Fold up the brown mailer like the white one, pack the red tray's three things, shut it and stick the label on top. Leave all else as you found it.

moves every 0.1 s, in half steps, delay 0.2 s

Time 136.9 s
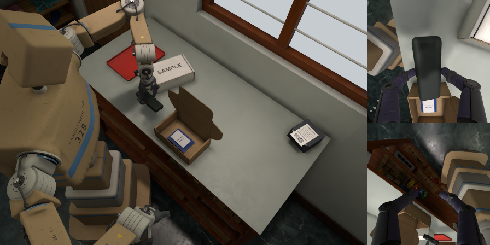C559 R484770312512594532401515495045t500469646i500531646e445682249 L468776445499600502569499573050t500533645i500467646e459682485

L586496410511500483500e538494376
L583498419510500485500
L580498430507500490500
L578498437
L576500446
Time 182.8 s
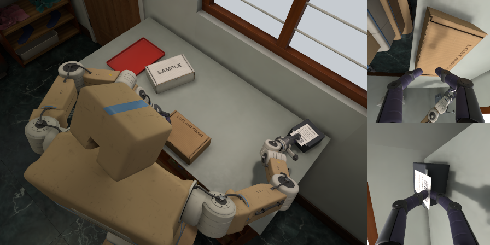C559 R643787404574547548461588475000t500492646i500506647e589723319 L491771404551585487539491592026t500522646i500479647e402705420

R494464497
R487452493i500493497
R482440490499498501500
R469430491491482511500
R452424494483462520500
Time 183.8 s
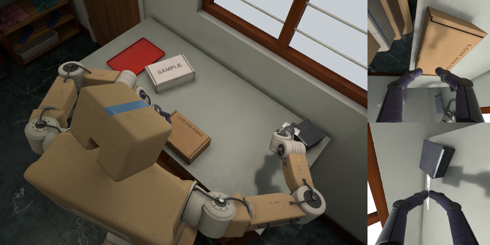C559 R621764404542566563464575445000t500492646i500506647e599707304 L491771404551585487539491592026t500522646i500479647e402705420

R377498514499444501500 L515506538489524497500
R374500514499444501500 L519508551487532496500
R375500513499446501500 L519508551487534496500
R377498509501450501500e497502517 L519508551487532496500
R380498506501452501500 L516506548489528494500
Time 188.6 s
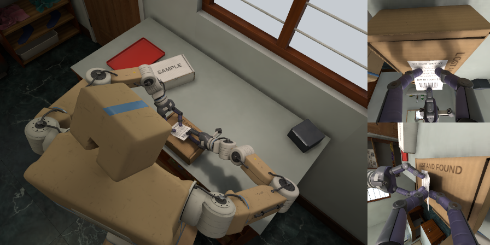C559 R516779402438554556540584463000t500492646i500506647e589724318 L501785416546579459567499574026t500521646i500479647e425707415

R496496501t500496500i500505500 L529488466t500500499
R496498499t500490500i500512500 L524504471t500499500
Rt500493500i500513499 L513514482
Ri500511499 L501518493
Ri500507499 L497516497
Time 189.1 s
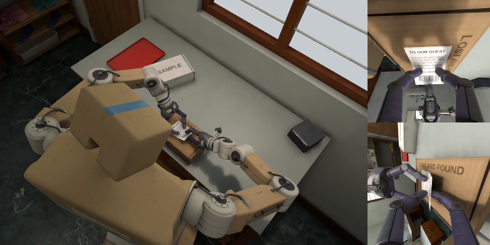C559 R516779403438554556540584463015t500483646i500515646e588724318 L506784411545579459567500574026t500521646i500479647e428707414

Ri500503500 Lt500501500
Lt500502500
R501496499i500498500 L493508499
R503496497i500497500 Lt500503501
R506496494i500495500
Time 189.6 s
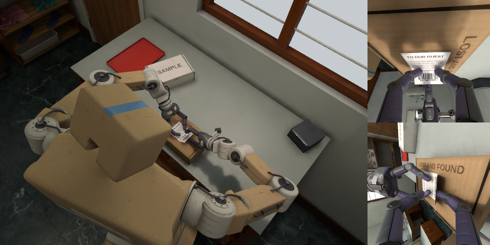C559 R515779403438554556540584463023t500483646i500523647e588724318 L507785411546578459567499574024t500520645i500479647e429708414

R510498490i500494499
R513496487i500493499 Lt500504502
R516494485i500492498
R521494479i500491497
R524492473i500491496 Lt500504502
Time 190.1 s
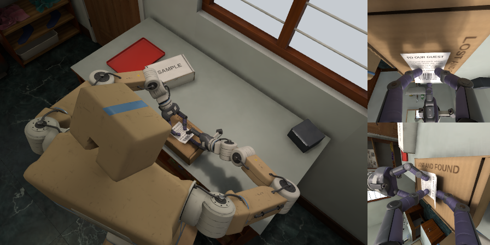C559 R517780401438554556540584463022t500483646i500522649e590724316 L507785411547578459568499574025t500520645i500479647e429708414

R531488466i500490495 Lt500504502
R536486462i500490495 Lt500505502
R529488472i500491496
R511496486i500498499 Lt500504501
Ri500504502 L490508501
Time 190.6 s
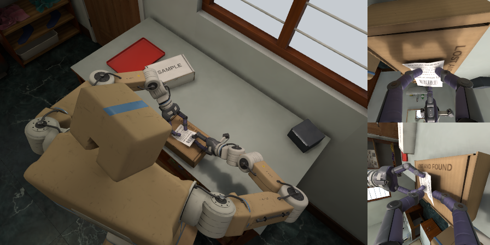C559 R525778394438554557540584463012t500483646i500512644e594720308 L507785410546578459568499574026t500522646i500479647e429708414

Ri500505502
hold
Ri500502501
hold
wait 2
R526482478500496500500t500488500i500512500 L487494498499492504500
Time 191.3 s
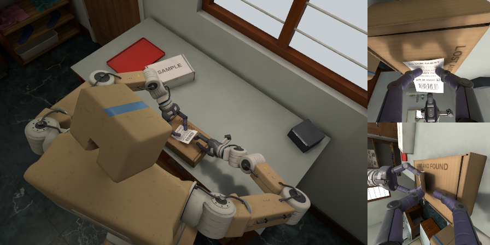C559 R525778394438554556540584463017t500483646i500517647e594720308 L507785410547578459568499574026t500522646i500479647e429708414

R556466457499494501500t500478501i500521500 L486482497499488504500
R563462450487504507500t500481500 L483484503t500502500
R553466454473518515500 L477496508t500498499
R546470458460534522500 L482508507t500497499
R543474461454542525500 L490514504
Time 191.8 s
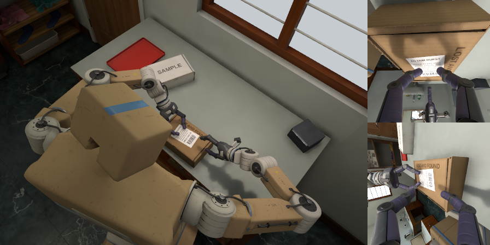C559 R537772385437556554534582455057t500462646i500536647e599712298 L504783412547579461564500577029t500524647i500479647e424708416

R540476466453544526500 L496508499
R537476469452544528500 L494502497
R530478473450546526500 L494490497
R524482476450546526500 L500478494
R517486480450546526500 L521476479500498500500t500499500
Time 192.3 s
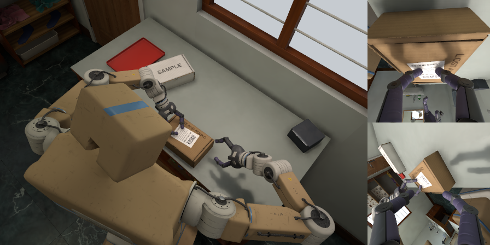C559 R547766377444564552491558419060t500461646i500538647e601705288 L503784412547579461564500577027t500522646i500479647e424709416

R514490483454542525500 L540486461
R507492490472526517500 L539502462
R501496496487512507500 L526510475
L509516489
L499516496
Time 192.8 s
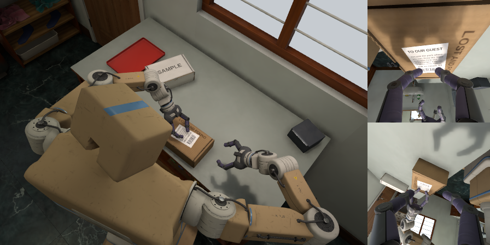C559 R551765373447570547459527413060t500461646i500538647e601702288 L511783406547579461563500577026t500521646i500479647e429709414

L496510499
L496502499t500501500
L494490497
L500478494t500502501
L520476480
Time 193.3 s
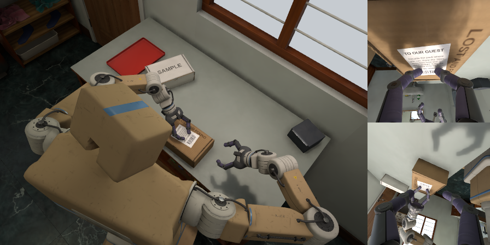C559 R551765373447571547459527413060t500461646i500538647e601702288 L511784406548579461563500577026t500521646i500479647e429710413

L537486464
L533500465t500499500
L521510476
L507516490
L500516497
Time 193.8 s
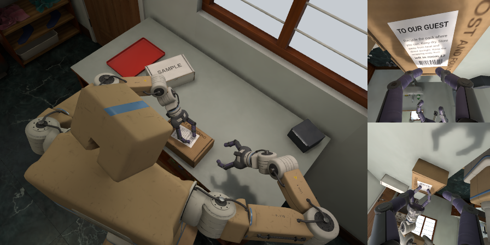C559 R551765373447571547459527413060t500461646i500538647e601702288 L518783400547579461563500577026t500522646i500479647e435710410

L496508499
L494502497t500501500
L494490497
L494478497
L496476499
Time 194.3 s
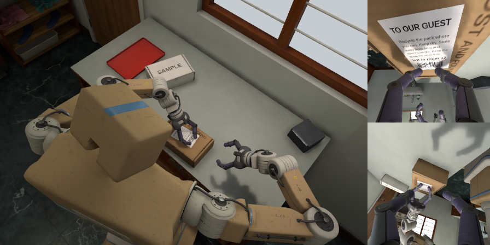C559 R551765373447571547459527413060t500461646i500538647e601702288 L519784400548579461563500578026t500521646i500479647e435710410

L496486499
hold
hold
L479470513t500506500i500494500
L460444528501500499500t500517500i500483500
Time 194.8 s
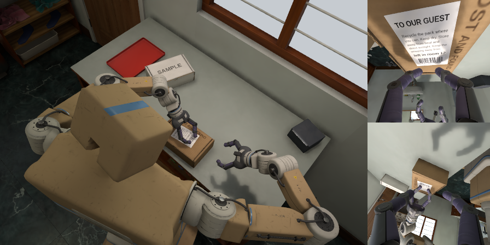C559 R551765373447571547459527413060t500461646i500538647e601702288 L519782400548579461563500578026t500521646i500479647e435709411

L442438540504500499500
L433452543507502499500
L422460549507502499500
L413466554507500499500
L402470560507500499500
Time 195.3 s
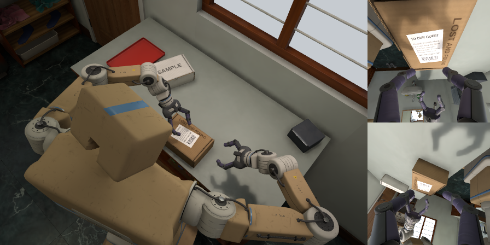C559 R551765373447571547459527413060t500461646i500538647e601702288 L505770410548580465563496577059t500538646i500463647e419702418

L389476567507500499500
L379482574507500499500
L380488572506500497500
L419494546
hold
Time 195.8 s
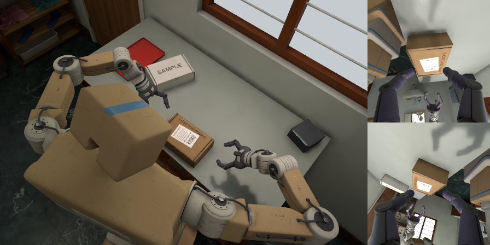C559 R551765373447571547459527413060t500461646i500538647e601702288 L477765428550581470563490577059t500538646i500462647e395697421

R499498499
hold
L499496499501500501500
hold
L497498497
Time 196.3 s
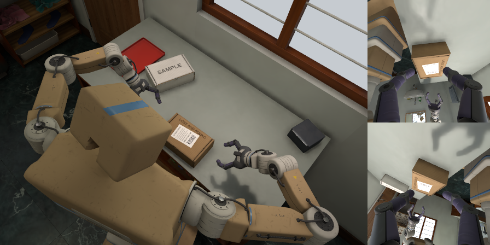C559 R551765373447571547459527413060t500461646i500538647e601702288 L473765430550581470563489577059t500538646i500462647e393697421

hold
hold
hold
hold
hold
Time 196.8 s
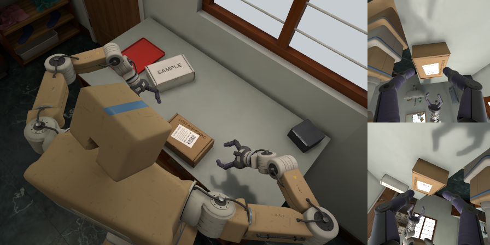C559 R551765373447571547459527413060t500461646i500538647e601702288 L473765430550582471563489577059t500538646i500462647e393697421

hold
hold
hold
hold
hold
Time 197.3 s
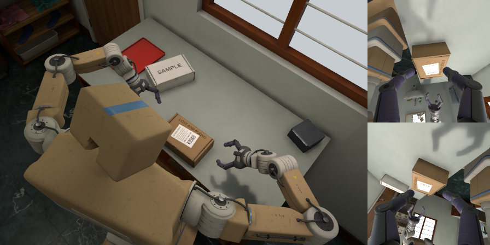C559 R551765373447571547459527413060t500461646i500538647e601702288 L473765430550582471563489577059t500538646i500462647e393697421

done
